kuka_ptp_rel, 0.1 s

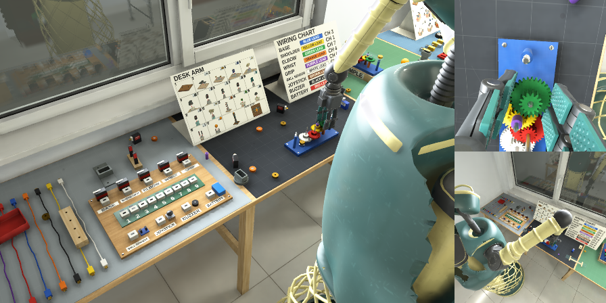R joints 123 15 10 110 -52 -22 -51, 677 -236 80, 0 0 -100, -100 -6 0, 42. Torso joints 703. Base. Camera -362 565 1017, 71 -25 -66, -33 -94 0

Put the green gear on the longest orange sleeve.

PTP_REL {A1 -0.12, A2 -0.05, A3 -0.03, A4 -0.06, A5 -0.01, A6 0.09, A7 0.03}
GRIP(39.7)
